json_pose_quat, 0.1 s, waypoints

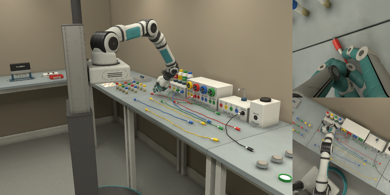R 494 524 36, -33 56 -76, 38 -66 -65, 21, tips 0 31 90, 15 -5 147, -4 -10 127, 7 -13 109, -15 -5 147. Base. Camera -124 -1477 578, 25 93 -27, 96 -27 -3
{"arm": {"position": [0.494, 0.524, 0.036], "rotation": [0.333, -0.906, -0.246, 0.091], "gripper": 0.021, "thumb": [0.000, 0.031, 0.090], "index": [0.015, -0.005, 0.147], "middle": [-0.004, -0.010, 0.127], "ring": [0.007, -0.013, 0.109], "little": [-0.015, -0.005, 0.147]}, "base": [0.000, 0.000, 0.000]}

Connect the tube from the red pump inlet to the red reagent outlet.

{"arm": {"position": [0.491, 0.531, 0.030], "rotation": [0.329, -0.908, -0.243, 0.092], "gripper": 0.025, "thumb": [0.000, 0.027, 0.098], "index": [0.015, -0.006, 0.147], "middle": [-0.010, -0.013, 0.119], "ring": [0.010, -0.015, 0.102]}, "base": [0.000, 0.000, -0.001]}
